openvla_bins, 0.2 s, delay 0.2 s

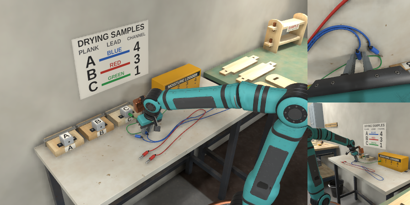R -37 135 1433, -19 64 74, -83 29 -47, 21. Camera 919, 1 -84 -55

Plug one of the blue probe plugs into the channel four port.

128 128 128 128 128 128 49
